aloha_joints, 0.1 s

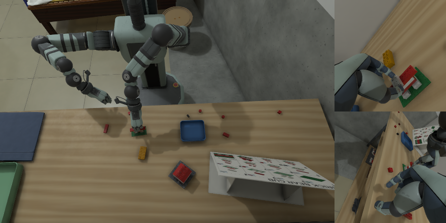R joints 142 74 56 130 51 -26 -90, 377 -203 62, 2 5 -100, 36 93 5, 21, tips 13 16 104, 13 63 106, 5 37 62, -9 34 55. L joints 142 -13 44 95 45 -8 21, 534 -29 56, 6 0 -100, -99 -11 -6, 11, tips 13 -23 104, 13 -56 105, 6 -37 56, -8 -35 50. Torso joints 535. Base. Camera 911 158 1037, -42 -3 -91, 2 100 -4
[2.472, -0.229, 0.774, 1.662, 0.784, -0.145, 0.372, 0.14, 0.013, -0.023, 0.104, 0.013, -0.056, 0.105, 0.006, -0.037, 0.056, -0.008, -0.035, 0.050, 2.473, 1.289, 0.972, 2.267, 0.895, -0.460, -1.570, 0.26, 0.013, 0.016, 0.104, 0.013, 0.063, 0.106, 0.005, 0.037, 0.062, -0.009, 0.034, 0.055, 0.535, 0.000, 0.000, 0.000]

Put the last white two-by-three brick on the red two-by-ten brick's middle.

[2.477, -0.228, 0.776, 1.661, 0.785, -0.151, 0.370, 0.00, 0.014, -0.028, 0.103, 0.014, -0.052, 0.104, 0.006, -0.037, 0.056, -0.008, -0.035, 0.050, 2.473, 1.289, 0.972, 2.267, 0.896, -0.461, -1.570, 0.26, 0.013, 0.016, 0.104, 0.013, 0.063, 0.106, 0.005, 0.037, 0.062, -0.009, 0.034, 0.055, 0.534, 0.000, 0.000, 0.000]
